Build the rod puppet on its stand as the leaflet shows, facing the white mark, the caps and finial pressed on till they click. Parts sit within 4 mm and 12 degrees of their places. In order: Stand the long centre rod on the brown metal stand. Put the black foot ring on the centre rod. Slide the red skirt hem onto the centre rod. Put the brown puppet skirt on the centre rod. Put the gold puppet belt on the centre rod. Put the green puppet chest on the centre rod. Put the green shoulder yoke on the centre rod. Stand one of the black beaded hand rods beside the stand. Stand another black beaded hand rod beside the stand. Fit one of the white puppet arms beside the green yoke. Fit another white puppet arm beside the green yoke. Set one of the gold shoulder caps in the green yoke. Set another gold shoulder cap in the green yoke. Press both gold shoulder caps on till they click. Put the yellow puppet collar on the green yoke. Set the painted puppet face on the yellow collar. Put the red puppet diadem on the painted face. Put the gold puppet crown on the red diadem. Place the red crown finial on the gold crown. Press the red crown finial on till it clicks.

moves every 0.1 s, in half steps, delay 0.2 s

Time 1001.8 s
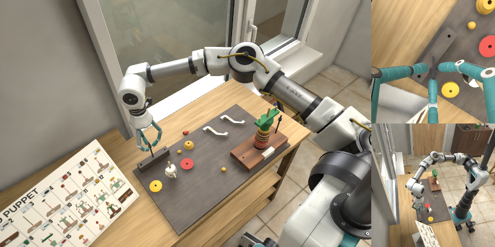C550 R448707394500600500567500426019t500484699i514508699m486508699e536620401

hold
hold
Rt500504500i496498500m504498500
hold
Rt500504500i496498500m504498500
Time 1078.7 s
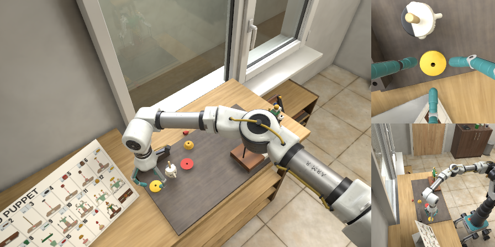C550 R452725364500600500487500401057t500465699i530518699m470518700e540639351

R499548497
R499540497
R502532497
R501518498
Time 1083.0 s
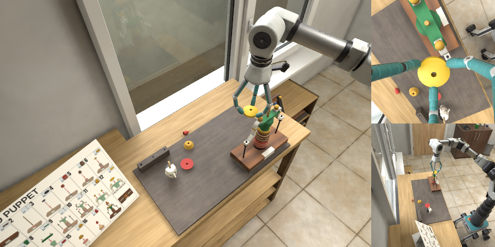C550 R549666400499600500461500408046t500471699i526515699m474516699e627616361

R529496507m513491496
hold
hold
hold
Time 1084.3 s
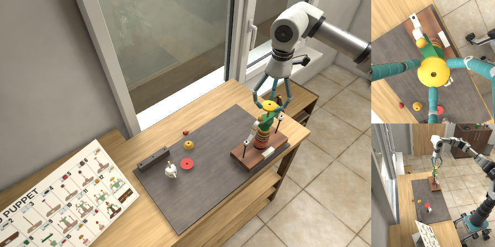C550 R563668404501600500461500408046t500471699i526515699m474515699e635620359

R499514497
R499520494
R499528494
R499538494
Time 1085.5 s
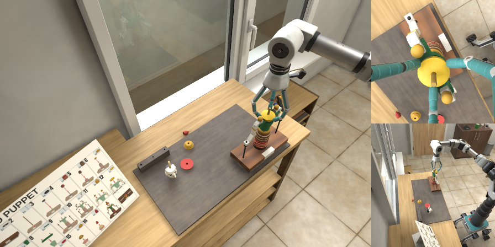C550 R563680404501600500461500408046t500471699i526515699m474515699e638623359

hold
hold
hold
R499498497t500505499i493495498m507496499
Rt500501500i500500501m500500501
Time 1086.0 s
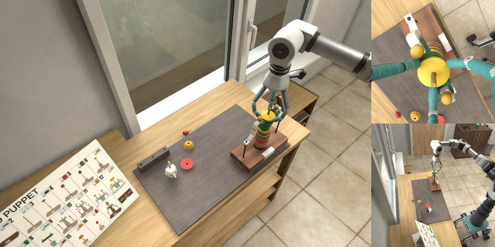C550 R563680404501600500461500408046t500471699i526515699m474515699e638624359

Rt500499500i501501500m499500500
Rt500498500i501501500m499501500
Rt500498500i501501500m498501500
Rt500498500i502501500m498501500
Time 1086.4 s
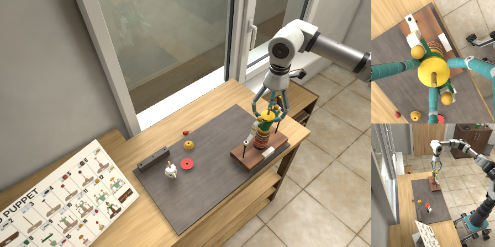C550 R563680404501600499461500408050t500469699i528517700m473516699e638623359

Rm497501500
hold
Rm498501500
hold
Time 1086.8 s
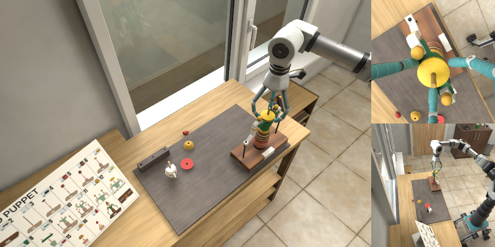C550 R563680404501600499461500408054t500467699i529518700m471517699e638624359

R499484497
R498462496
R479438491502498501500t500499500
R450424481502494501500m501500500
R412438471500482500500
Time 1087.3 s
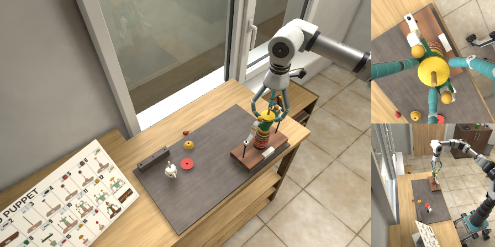C550 R563678404501600499461500408055t500467699i530518700m470517699e637622359

R373474460500466500500
R350514454500454500500e399478527
R339544449499448502500e389490527
R339558449499444502500e386496523
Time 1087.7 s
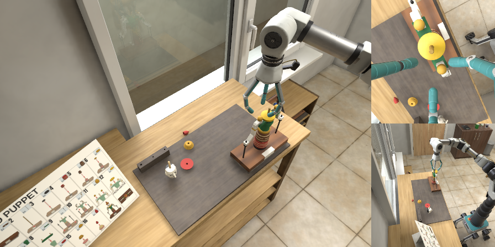C550 R552670401501600500468500405055t500467699i530518700m471517699e628618361

R339564447499442502500e379504521
R339566449501442503500
R339566449501442503500
R339566449501442503500
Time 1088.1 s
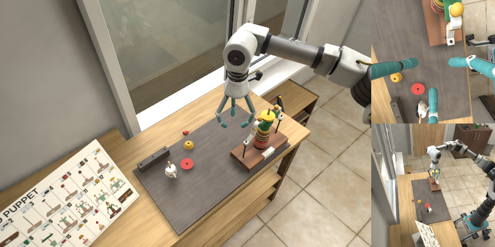C550 R524679393502600500502499400055t500467699i530518700m471517699e604616366

R339566449501442503500
R342566449501444503500
R347566449501446503500
R360562454501452503500
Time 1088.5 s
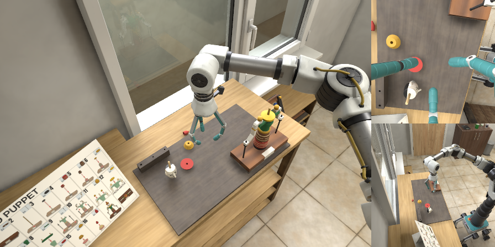C550 R498690385501600500533499406055t500467699i530518700m471517699e581620366

R379556459501462503500
R404548468501474503500
R428542474502484504500
R453530484
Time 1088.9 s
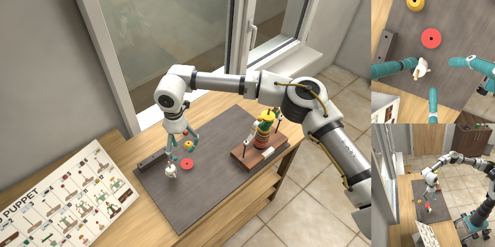C550 R476700378501600499556499417055t500467699i530518700m471517699e561626361

hold
R491506496
R498500496
hold
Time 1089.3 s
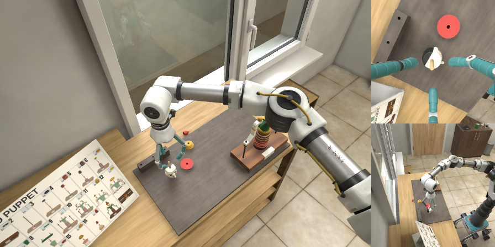C550 R468705376500600500560500420055t500467699i530518700m471517699e556628360

hold
R501514496t500501500i499499499m501499500
R501534496t500504499i494496498m505497499
R501560496t500501500i499499500m501499500
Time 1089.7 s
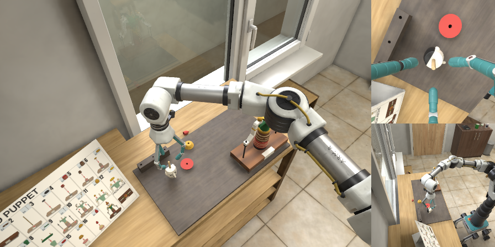C550 R468705376500600500560501420054t500467699i529517700m471517699e556628360

R501574496e492534502
R499574497
R501568496
R501554496
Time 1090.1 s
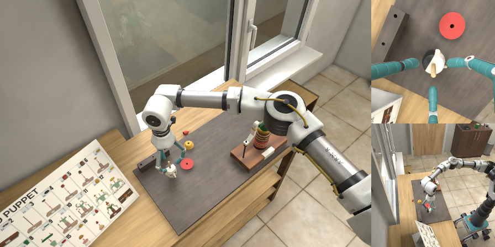C550 R468716376500600500560500420051t500468699i528516700m472516699e556633360

R501540498500500500500
R502524497
hold
R499500497
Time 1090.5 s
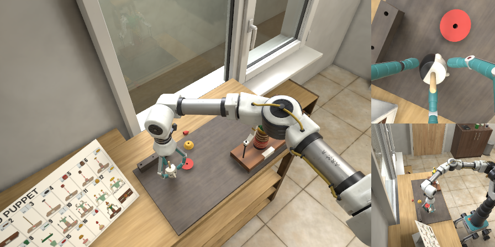C550 R468724376500600500560500420051t500468699i528516700m472516699e555637360

hold
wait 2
Rt500505500i495497500m504498500
Rt500511500i491495500m509495500
Rt500503499i496497499m504498499
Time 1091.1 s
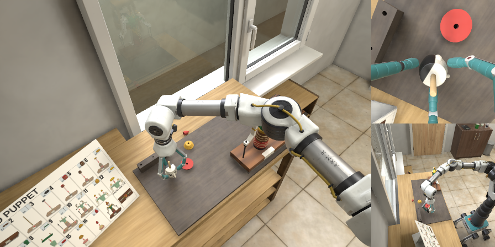C550 R468724376500600500560500420049t500469699i527515700m473516699e555637360

Rt500507498i489494497m510494498
Rt500513496i482489494m517490495
Rt500516496i480488493m519489494
hold
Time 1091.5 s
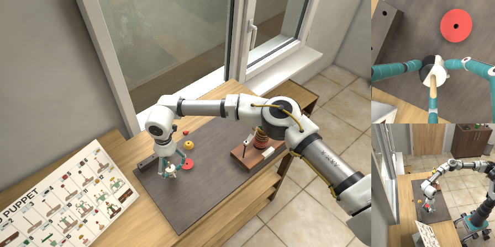C550 R468724376500600500560500420038t500475699i522513699m478512699e555637360

Rt500514496
R499486497
R499464497
R514438500
R543418507
R577406514
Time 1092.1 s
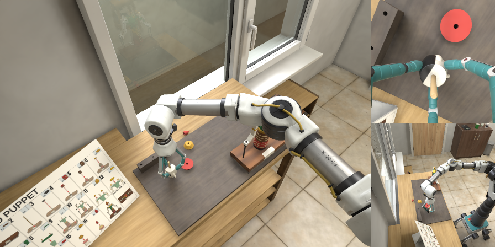C550 R468722376500600500560500420037t500475698i522513699m478512699e556635360

R606398524
R626396527
R634396528
R637396528m519490493
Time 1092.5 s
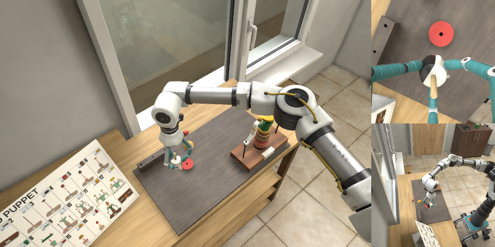C550 R480708379499600501560501420037t500475698i522513699m478512699e571627365

R637398528
R636398530e623466502
R636398530e619464494
R636398530
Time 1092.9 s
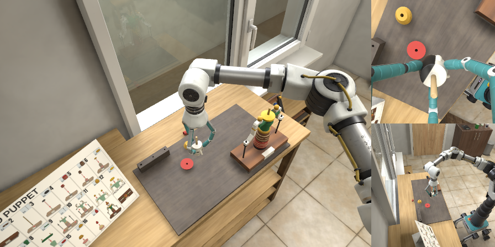C550 R501692384499600501560501420037t500475698i522513699m478513699e592620367

R637398528
R639398529
R638398531
R634400529
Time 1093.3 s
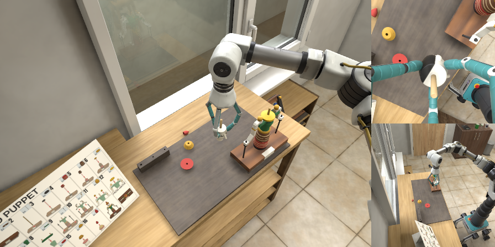C550 R521678389499600500560501420037t500475698i522513699m478513699e607616366

R630406528
R621416524
R607430523
R589452518
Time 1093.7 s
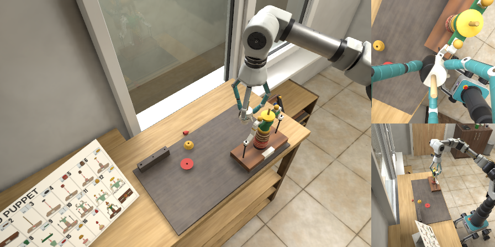C550 R545660395499600500560501420037t500475698i522513699m478513699e625615362

R566478512
R543496507
hold
R508500498
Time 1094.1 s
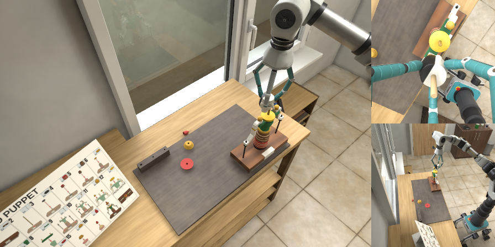C550 R559654398499600500560500420037t500475698i522513699m478513699e632616359

hold
hold
hold
R506502509498502499500
R511506519496502499500
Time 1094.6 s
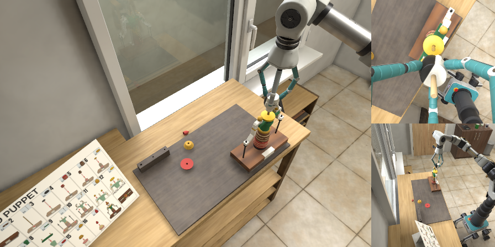C550 R561654398500600500560500420037t500475698i522513699m478513699e633616359

R512508525e497498501
R511510524
R506508516
R504506508500500500500
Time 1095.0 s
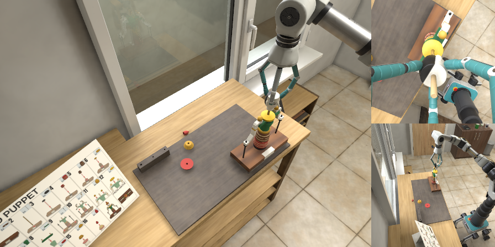C550 R562656402500600498559498420037t500475698i522513699m478513699e633616359

R502508504
R503512499
R501514498
R501518496
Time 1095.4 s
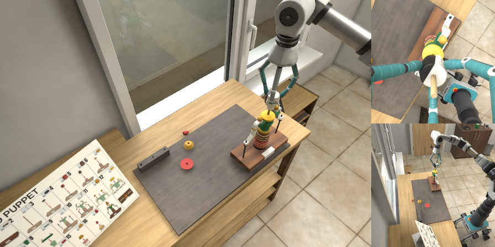C550 R563658404500600497559498420037t500475698i522513699m478513699e633616359

R499524497
R499530497
R499534497
R499532497
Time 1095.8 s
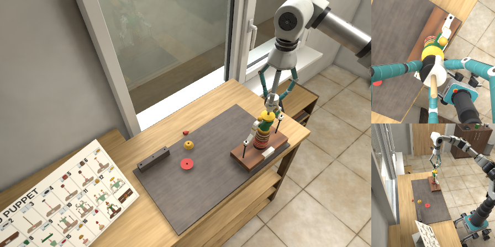C550 R563661404500600498559498420037t500475698i522513699m478513699e633617359

hold
hold
R499502494
hold
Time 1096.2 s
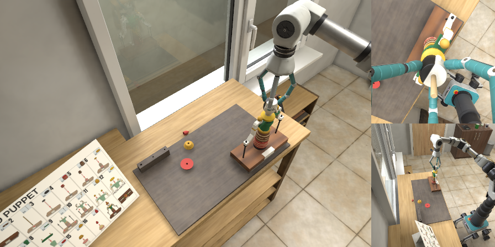C550 R563666404500600498559498420037t500475698i522513699m478513699e635620359

R501498496
hold
Rt500506499i489494497m510495497
Rt500501500i500500501m500500501
Rt500499500i501500500m499500500
Rt500499500i501501500m499501500
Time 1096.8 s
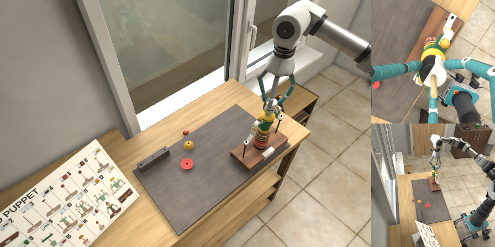C550 R563666404500600498559498420038t500475699i523513699m478513699e635620359

Rt500498499i501501499m499501499
Rt500498500i502501500m498501500
Rt500491500i507504500m493504500
Rt500492501i507504500m493504501
hold
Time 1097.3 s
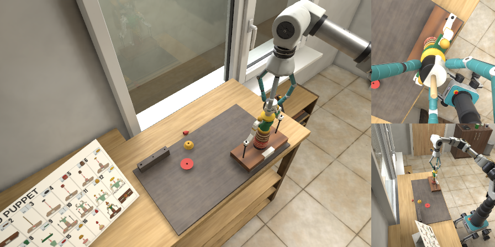C550 R563666404500600498559498420045t500471698i526515699m475515699e635620359

Rt500498501m498501500
R499486497
R499464497
R496434495m499500500
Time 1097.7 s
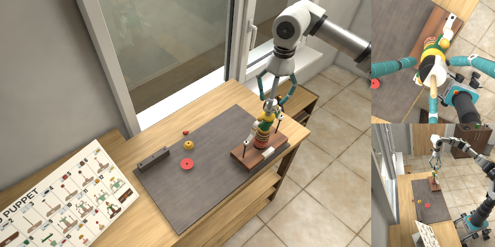C550 R563666404500600497559498420060t500463700i532518699m469518699e635620359

R492404495
R469400489500504500500e454442501
R433418482500514500500e436436503
R401468476501522498500e428452508
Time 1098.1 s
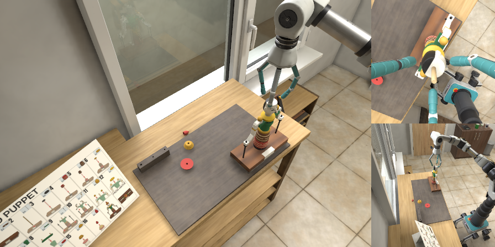C550 R562654404500600497559498419061t500463700i532518699m468518699e631615360

R383528474501530498500e431482514
R381578474501534498500
R385608475502534501500
R388618474502534501500
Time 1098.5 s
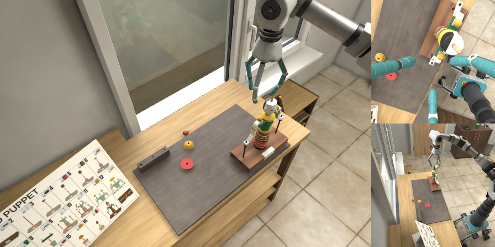C550 R546654400501600498547497412061t500463700i532518699m468518699e619609361

R391622474502534501500
R391624474502536501500
R389624472502536501500
R389624472502536501500
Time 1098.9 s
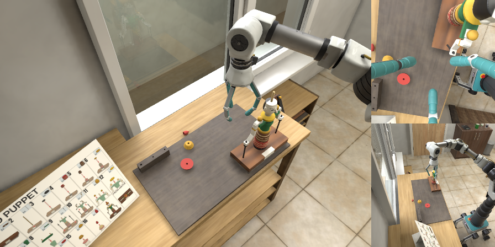C550 R528674397501600498529498404061t500463700i532518699m468518699e609614365

R389622472502536501500
R391624474502536501500
R391624474503534502500
R394622476503532502500
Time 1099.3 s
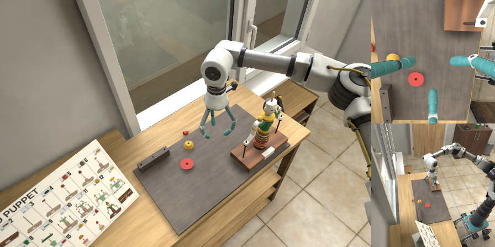C550 R512691394501600498512498401061t500463700i532518699m468518699e598618367

R398616476503528502500
R407606477502526501500
R421594479502520501500
R439576484502514501500
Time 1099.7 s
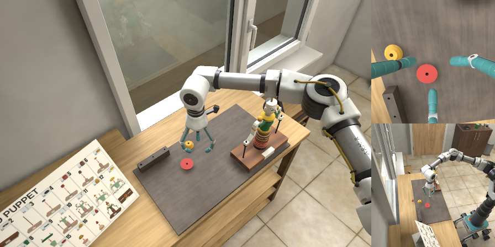C550 R495711391501600499495499400061t500463700i532518699m468518699e582626367

R457560489
R472542491
hold
hold
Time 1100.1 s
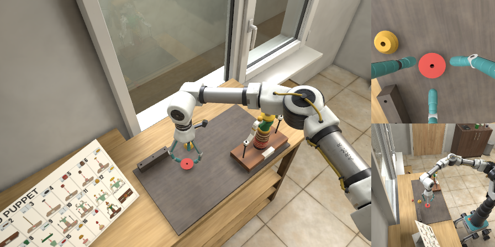C550 R485723388501600500487500401061t500463700i532518699m468518699e571634366

hold
hold
hold
R499512497
R499526497
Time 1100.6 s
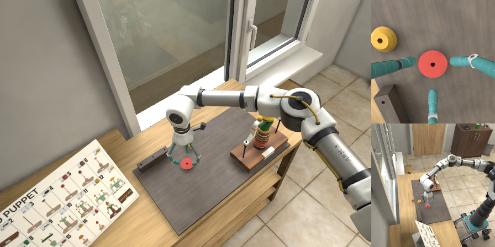C550 R484726388500600500487500401061t500463700i532518699m468518699e569635365

R499540497500502500500
R501544498
R501538498
R499528497
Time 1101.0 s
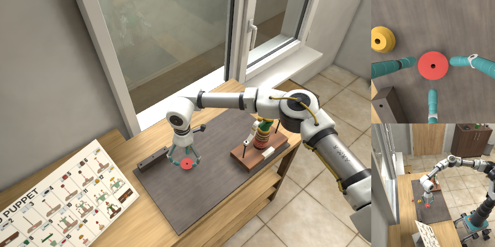C550 R484730388500600500487500401061t500463700i532518699m468518699e568638365

R501516496
R501508496
hold
hold
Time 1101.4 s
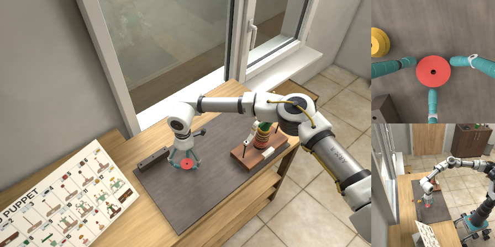C550 R484735388500600500486500401061t500463700i532518699m468518699e568640365

hold
Rt500503500i498499500m502499500
Rt500505500i496498500m504498500
Ri496498500
Rm503499500
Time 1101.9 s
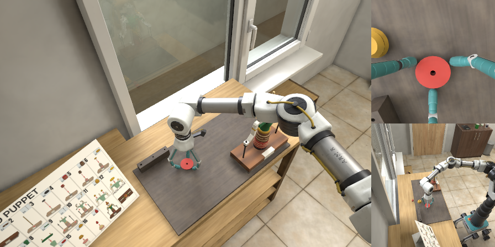C550 R484735388500600500486500401056t500466700i530517699m470517699e568640365

Rt500503500i497498500m503499500
hold
Rt500502499
hold
R499494497i498499499
R499476497m502498499
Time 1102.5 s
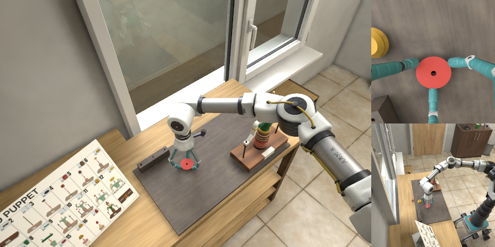C550 R484735388500600500486500401052t500468699i528516700m472517699e568640365

R504452498i497499499
R521424502
R542404506500502500500e547448509
R567388511500506500500i498498500
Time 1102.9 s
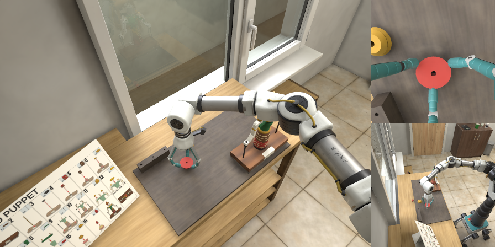C550 R485730388500600500486500401051t500468699i528517699m472516699e569638366

R588378515500512500500
R601374518500514500500
R607372520500516500500
R607372520498516499500
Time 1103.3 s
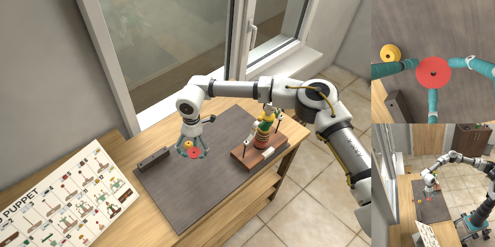C550 R497712391499600500482500402051t500468699i528516699m472516699e583627368

R607372520499516497500
R608372518499518497500
R608372518499518497500
R608372518498518499500e580460483
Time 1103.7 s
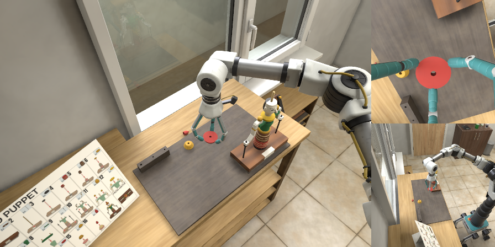C550 R514692395499600500473500404051t500468699i528516699m472516699e600619367

R607370520498518499500m503500500
R607372520498518499500
R607372520499516497500
R603378518499516497500
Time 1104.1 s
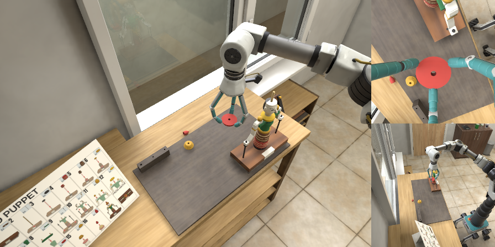C550 R531672398499600500463500407051t500468699i528516700m472517699e613613364

R597386516501514498500
R585400513501512498500
R574416511501510498500i497499499m502498499
R559438508
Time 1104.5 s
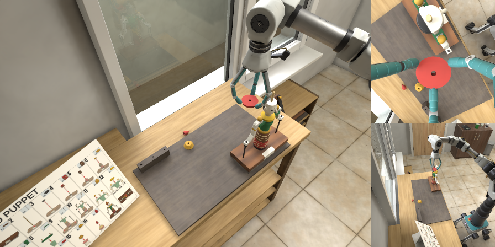C550 R547653402499600500456500410051t500468699i528516700m473517699e622609361

R546458506
R528478504
R514488500
hold
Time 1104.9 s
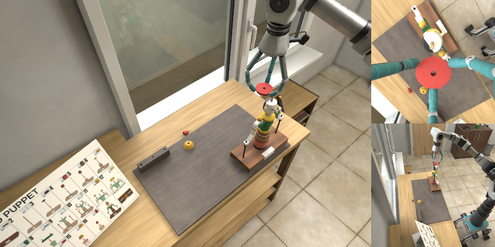C550 R555646403500600500453500412051t500468699i528517699m472516699e625608359

R501496496500502500500
hold
hold
hold
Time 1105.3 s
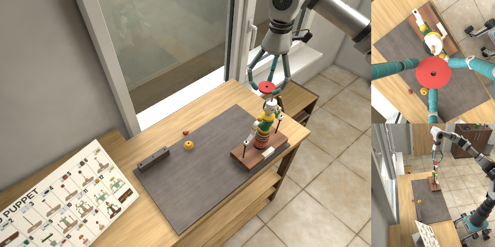C550 R556645404500600500453500412051t500468699i528517699m472516699e625608359

R511502498
R524506499
R536510500498500499500e528510494
R537510498
R530508498
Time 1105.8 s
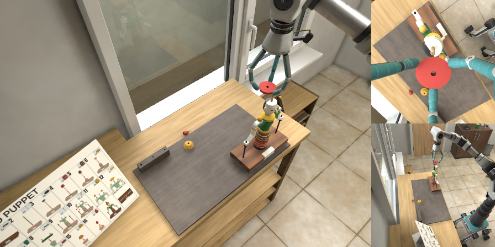C550 R558646404500600500452500412051t500468699i528517699m472516699e628609359

R519506496
R511508498
R507510497
R502510497
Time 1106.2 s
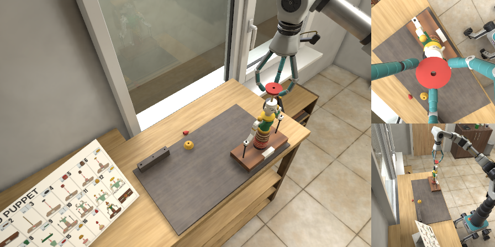C550 R563648404500600499452499412051t500468699i528517699m472516699e631610358

R501510496
R498510496
R499510497
R499506497
